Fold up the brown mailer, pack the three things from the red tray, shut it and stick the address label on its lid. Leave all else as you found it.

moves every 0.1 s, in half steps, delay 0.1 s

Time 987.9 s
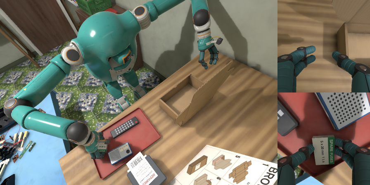C555 R427671290500600500496500400039t500472645i512528647m488528646e357607316 L574644385525586457419494441035t500527646i512475646m488475647e563588485

hold
R500470498
R504440500500498500500
R527426511498484500500
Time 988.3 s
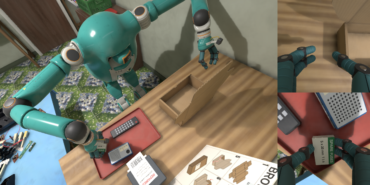C555 R428664290501600500497500400039t500472645i512528647m488528646e358605316 L574643385525586457419494441035t500527646i512475646m488475647e563588485

R551426526494468499500
R576444537492452499500
R592468544490442501500
R599478549490438501500
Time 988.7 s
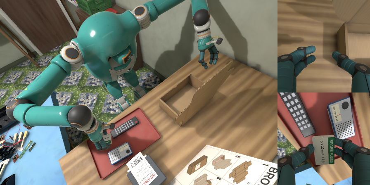C555 R440653296502600495524495403039t500472645i512528647m488528646e365606313 L574643385526586457419494441035t500527646i512475646m488475647e563588485

R601478552490438499500
R599478549490438497500
R597478549488438497500e590500490
R597480549488438499500e591492494
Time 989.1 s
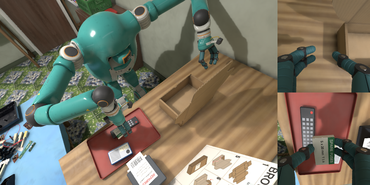C555 R465647308507599488570486430039t500472645i512528647m488528646e389610307 L574643385526586457419494441035t500527646i512475646m488475647e563587485

R597482549490438499500e589478500
R595486549492438503500e592478506
R593490549491438505500e593486512
R591498550493438507500
